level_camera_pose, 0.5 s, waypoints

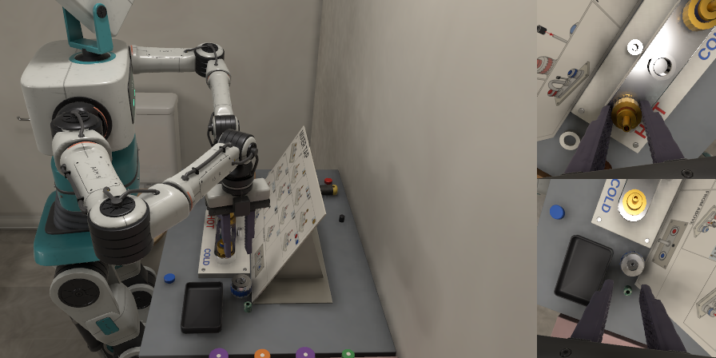R -48 691 802, 0 100 0, 96 0 29, 36. L -95 780 1068, 0 100 0, -70 0 -72, 39. Base. Camera 840, 2 53 85, 100 -3 0
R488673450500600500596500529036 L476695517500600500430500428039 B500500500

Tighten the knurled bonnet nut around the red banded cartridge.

L476695517500600500429499429048
